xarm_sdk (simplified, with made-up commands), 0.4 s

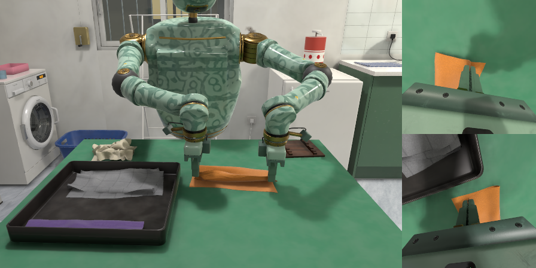R 515 43 34, -14 0 -99, -99 6 14, 2. L 534 270 34, -13 0 -99, 99 -6 -13, 2. Base. Camera 1358 122 479, -93 -7 -36, -7 100 -1
right.set_servo_cartesian([515.2, 42.9, 33.7, 172.1, -0.7, -93.1])
right.set_gripper_position(14)
left.set_servo_cartesian([533.9, 270.4, 34.2, -172.5, 0.2, 86.7])
left.set_gripper_position(17)
base.move(0.0, 0.0, 0.0)

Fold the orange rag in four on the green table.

right.set_servo_cartesian([521.0, 42.8, 26.4, 171.7, -0.6, -93.1])
right.set_gripper_position(0)
left.set_servo_cartesian([539.5, 270.6, 26.3, -172.1, 0.1, 86.7])
left.set_gripper_position(0)
base.move(-0.2, 0.0, 0.0)
